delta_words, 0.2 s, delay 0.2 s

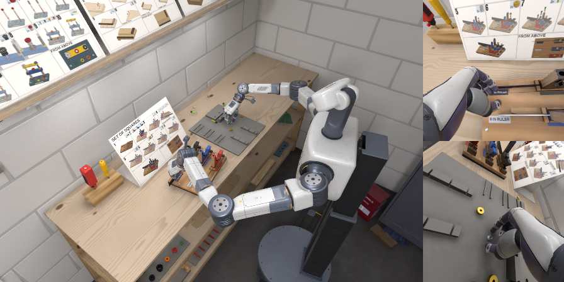R 118 1229 1440, 0 100 1, -79 0 -62, 13, tips 15 27 124, 15 66 126, 7 43 74, -10 40 66, -22 39 60. L -162 1162 983, 27 91 32, 96 -24 -11, 18, tips 15 -31 124, 21 -64 125, 4 -63 125, -12 -64 122, -27 -66 110. Base. Camera 1253, 0 70 72, 100 1 0

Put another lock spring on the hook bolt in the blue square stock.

R right 0 close 10t500507501i501491500m500500500r500500500l500500500 L right 0 open 1t500500500i500499500l500500500 B500500500
